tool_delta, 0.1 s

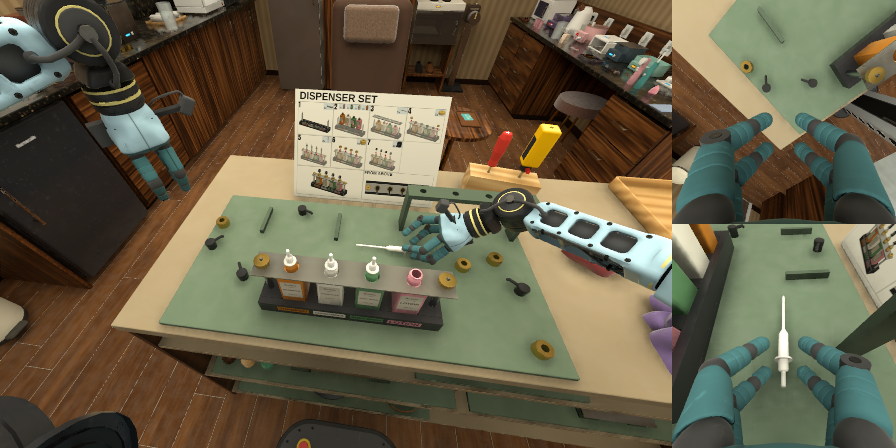R 183 498 381, -74 66 14, 18 0 98, 29, tips 19 -22 131, 19 23 131, -19 23 131, -19 -22 131. L -292 289 354, -1 100 0, 67 0 -74, 23, tips 19 19 131, 19 -20 131, -19 -20 131, -19 20 131. Base. Camera 548, 0 74 67, 100 0 0

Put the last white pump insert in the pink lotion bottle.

R500500514500500500499t500500500i500500500m500500500r500500500 L500500500t500500500i500500500m500499500r500500500 B500500500
